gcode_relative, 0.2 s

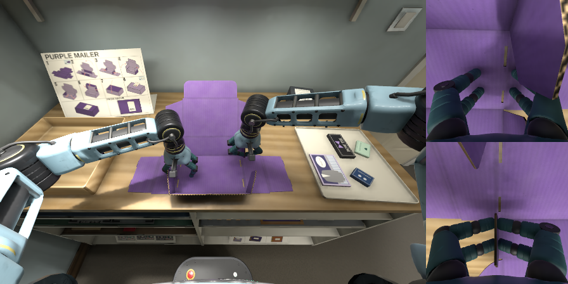R 486 -114 42, 14 0 -99, -1 100 0, 0, tips 19 -8 106, 19 6 104, -19 7 105, -19 -7 105. L 423 112 17, 0 0 -100, -2 100 0, 49, tips 18 31 130, 19 -34 131, -19 -31 130, -19 30 130. Base. Head 0 49. Camera 128 -2 510, 66 0 -75, 0 -100 0

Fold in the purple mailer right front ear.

T1 G91 G1 X-0.1 Y0.3 Z-1.3
T1 M100 (thumb) 0.0 1.2 0.1
T1 M100 (index) 0.0 -1.4 -2.2
T1 M100 (middle) 0.0 -1.0 -1.3
T1 M100 (ring) 0.0 1.2 -2.1
T2 G91 G1 X0.0 Y0.0 Z0.0 A0.0 B0.0 C0.0 S57.5
